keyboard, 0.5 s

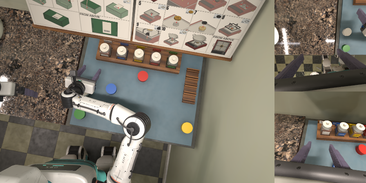R -223 1019 264, 17 74 65, 97 0 -25, 69. L -500 880 120, 0 100 0, 100 0 -2, 128. Base. Camera 1158, 1 99 15, 100 -1 0

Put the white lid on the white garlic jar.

R> a48 f45 s97 i3 q7 l1
